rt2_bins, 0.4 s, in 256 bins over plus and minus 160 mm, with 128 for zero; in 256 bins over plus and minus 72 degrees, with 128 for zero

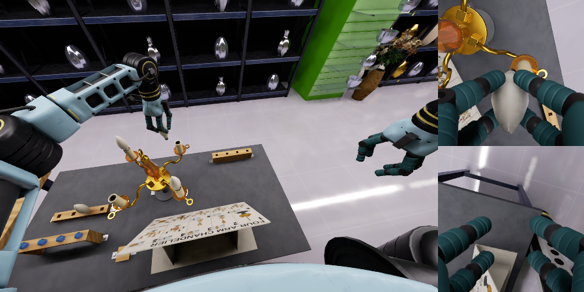R 275 -470 400, 0 0 -100, -96 -27 0, 33, tips 18 -25 131, 19 24 131, -19 24 131, -19 -24 131. L 580 127 340, -3 2 -100, 94 -33 -3, 6, tips 19 10 130, 19 -13 130, -19 -11 130, -19 10 130. Base. Head -10 50. Camera 129 -15 735, 63 -11 -77, -17 -98 0

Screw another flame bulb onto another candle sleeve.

0 128 128 128 128 128 128 179 128 128 128 128 128 128 128 128 128 128 128 128 132 101 122 128 128 128 255 128 128 128 128 128 128 128 128 128 128 128 128 128 128 128 128 128
